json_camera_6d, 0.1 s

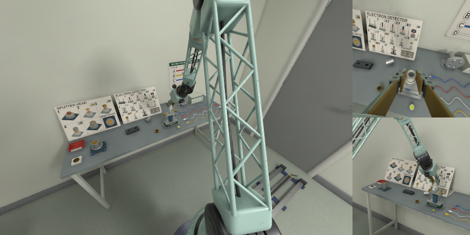R -52 -117 1051, -38 27 89, 82 -34 45, 33. Base. Camera 776, 0 -80 -61
{"arm": {"position": [-0.052, -0.117, 1.051], "rotation": [-0.426, -0.900, 0.092, 0.822, -0.343, 0.455], "gripper": 0.033}, "base": [0.000, 0.000, 0.000]}

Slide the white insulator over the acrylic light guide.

{"arm": {"position": [-0.052, -0.099, 1.065], "rotation": [-0.425, -0.900, 0.091, 0.822, -0.343, 0.454], "gripper": 0.000}, "base": [0.000, 0.000, 0.000]}
